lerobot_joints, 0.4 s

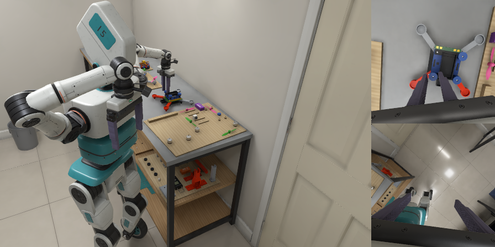R joints 155 42 -113 106 -39 102 -121, 318 -194 403, 0 0 -100, 0 -100 0, 128. L joints 71 137 -103 71 -68 71 2, -82 745 86, 0 0 -100, 96 -28 0, 32. Torso joints 396. Base. Camera 881 -875 1020, -37 75 -54, 89 46 3
{"right_j1.pos": 155.3, "right_j2.pos": 42.5, "right_j3.pos": -112.9, "right_j4.pos": 106.1, "right_j5.pos": -39.5, "right_j6.pos": 101.5, "right_j7.pos": -120.9, "right_grip.pos": 100, "left_j1.pos": 71.4, "left_j2.pos": 137.0, "left_j3.pos": -103.0, "left_j4.pos": 70.5, "left_j5.pos": -67.6, "left_j6.pos": 71.2, "left_j7.pos": 2.1, "left_grip.pos": 25, "t1.pos": 396.0, "forward.pos": 0.0, "left.pos": 0.0, "turn_left.pos": 0.0}

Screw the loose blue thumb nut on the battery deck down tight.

{"right_j1.pos": 155.4, "right_j2.pos": 42.4, "right_j3.pos": -112.8, "right_j4.pos": 105.9, "right_j5.pos": -39.4, "right_j6.pos": 101.7, "right_j7.pos": -120.9, "right_grip.pos": 100, "left_j1.pos": 65.4, "left_j2.pos": 135.9, "left_j3.pos": -105.1, "left_j4.pos": 70.6, "left_j5.pos": -60.6, "left_j6.pos": 67.2, "left_j7.pos": 50.9, "left_grip.pos": 25, "t1.pos": 394.8, "forward.pos": 0.1, "left.pos": -0.1, "turn_left.pos": 0.0}
